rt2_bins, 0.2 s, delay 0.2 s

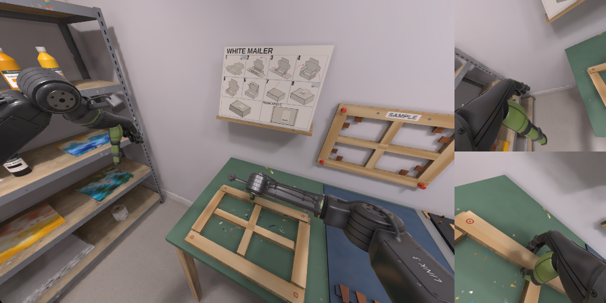R 596 -98 19, 0 3 -100, 92 -38 -1, 35, tips 15 22 124, 24 71 125, 6 71 125, -10 43 56, -22 42 51. L 502 331 337, 1 0 -100, -100 0 -1, 96, tips 15 12 123, 21 -106 124, 4 -106 125, -13 -107 122, -28 -104 102. Base. Camera 112 6 590, 84 4 -54, 5 -100 0

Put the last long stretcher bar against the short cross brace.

0 128 128 128 128 128 128 151 128 121 129 128 133 128 128 133 129 128 128 128 128 128 128 128 128 128 128 128 128 0 128 128 128 128 128 128 128 128 128 128 128 128 128 128 128 128 128 128
